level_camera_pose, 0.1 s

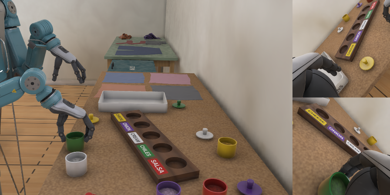R -216 417 816, 0 100 0, 98 0 20, 54, tips 15 12 124, 21 81 125, 4 81 125. L -313 310 1121, 0 100 0, -99 0 14, 96, tips 15 12 123, 21 -106 124, 4 -106 125. Base. Camera 458, 1 32 95, 100 -3 0
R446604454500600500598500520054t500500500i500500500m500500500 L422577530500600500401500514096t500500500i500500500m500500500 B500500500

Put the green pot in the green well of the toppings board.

R446604454500600500598500520052t500501500i500499500m500497500
